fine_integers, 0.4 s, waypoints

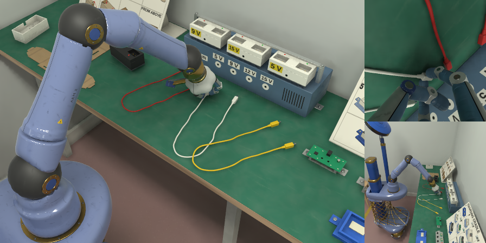R 646 -41 11, 50 9 -86, 85 16 51, 19, tips 0 28 103, 11 3 144, -12 3 144. Base. Camera -146 -605 877, 53 45 -72, 64 -77 -1
64560,-4089,1136,17519,21089,5758,1872,0,2809,10294,1145,326,14379,-1165,324,14385,0,0,0

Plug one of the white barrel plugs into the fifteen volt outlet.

64556,-4088,1142,17518,21089,5759,1418,0,2815,10288,-894,104,13176,844,-26,13107,-3,2,0
